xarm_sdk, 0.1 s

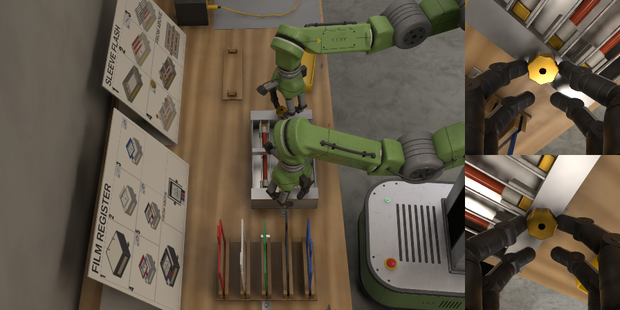R 540 -17 78, 0 0 -100, 59 -81 0, 24, tips 18 -21 147, 18 20 147, -18 16 146, -18 -16 146. L 521 255 76, 0 0 -100, -72 -69 1, 27, tips 19 22 147, 18 -21 147, -18 -15 147, -18 16 146. Base. Camera 540 963 1349, 9 -54 -84, -99 -9 -4
right.set_servo_cartesian([539.9, -16.6, 78.0, -179.9, 0.3, 36.2])
right.set_gripper_position(165)
right.move_thumb(18.3, -20.7, 146.8)
right.move_index(18.4, 19.7, 147.2)
right.move_middle(-18.4, 16.1, 146.0)
right.move_ring(-18.4, -15.6, 146.3)
left.set_servo_cartesian([520.6, 254.6, 76.2, 179.7, 0.0, -46.1])
left.set_gripper_position(182)
left.move_thumb(18.6, 21.7, 146.8)
left.move_index(18.4, -21.3, 147.0)
left.move_middle(-18.4, -15.4, 146.8)
left.move_ring(-18.4, 16.4, 146.4)
base.move(0.0, 0.0, 0.0)

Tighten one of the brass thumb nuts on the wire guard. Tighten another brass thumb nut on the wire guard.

right.set_servo_cartesian([536.5, -8.4, 78.3, -180.0, 0.4, 9.0])
right.set_gripper_position(49)
right.move_thumb(18.2, -6.2, 141.8)
right.move_index(18.4, -1.8, 138.8)
right.move_middle(-18.4, 0.3, 139.4)
right.move_ring(-18.4, 0.8, 139.1)
left.set_servo_cartesian([528.1, 258.5, 76.1, 180.1, 0.0, -73.2])
left.set_gripper_position(50)
left.move_thumb(18.6, 8.5, 142.3)
left.move_index(18.4, -1.4, 139.9)
left.move_middle(-18.4, -1.8, 140.1)
left.move_ring(-18.4, 3.3, 140.8)
base.move(0.1, 0.0, 0.0)
